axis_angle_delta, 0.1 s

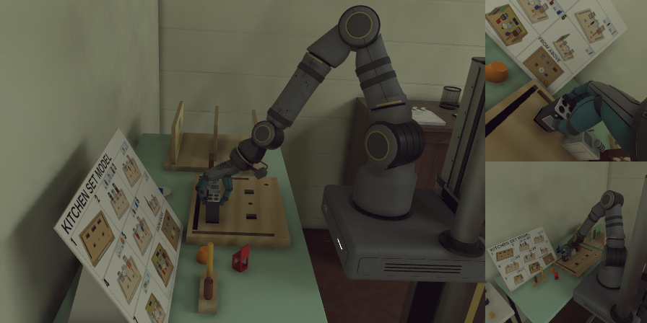R 454 -72 60, 9 -3 -100, 100 -2 9, 29, tips 13 20 104, 18 61 105, 4 62 105. Base. Camera 449 933 621, -6 -91 -41, -100 3 6

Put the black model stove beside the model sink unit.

position: 0.0 0.0 -0.9; rotation: -0.14 0.50 0.86 0.3; gripper: 1.4; thumb: 0.1 1.4 -0.4; index: -0.1 -1.0 -0.2; middle: 0.0 -0.5 -0.1
base: 0.0 0.0 0.0
